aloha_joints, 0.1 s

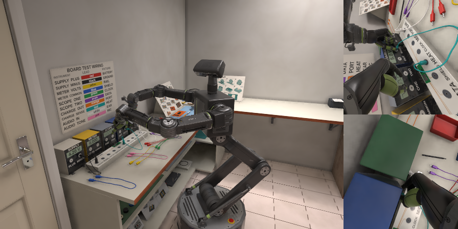R joints 96 39 -93 85 85 -90 -172, 579 -219 86, 57 29 -77, -55 -56 -62, 0, tips 11 44 122, 15 63 127, 6 45 63, -10 44 56, -22 42 51. L joints 84 8 -69 53 96 -60 -92, 653 -59 126, 62 -18 -76, 40 91 12, 12, tips 15 -28 124, 15 -66 125, 6 -44 74, -10 -40 66, -22 -39 59. Torso joints 288. Base. Camera 547 1270 665, -19 -93 -32, -98 21 -2
[1.470, 0.134, -1.207, 0.918, 1.673, -1.055, -1.598, 0.13, 0.015, -0.028, 0.124, 0.015, -0.066, 0.125, 0.006, -0.044, 0.074, -0.010, -0.040, 0.066, -0.022, -0.039, 0.059, 1.681, 0.677, -1.632, 1.487, 1.489, -1.579, -3.005, 0.00, 0.011, 0.044, 0.122, 0.015, 0.063, 0.127, 0.006, 0.045, 0.063, -0.010, 0.044, 0.056, -0.022, 0.042, 0.051, 0.288, 0.000, 0.000, 0.000]

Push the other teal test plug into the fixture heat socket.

[1.470, 0.133, -1.207, 0.917, 1.673, -1.056, -1.599, 0.13, 0.015, -0.028, 0.125, 0.015, -0.066, 0.125, 0.006, -0.044, 0.073, -0.010, -0.041, 0.065, -0.022, -0.039, 0.059, 1.680, 0.683, -1.631, 1.503, 1.478, -1.574, -2.994, 0.00, 0.011, 0.045, 0.122, 0.015, 0.062, 0.127, 0.006, 0.045, 0.063, -0.010, 0.044, 0.055, -0.021, 0.042, 0.051, 0.288, 0.000, 0.000, 0.000]
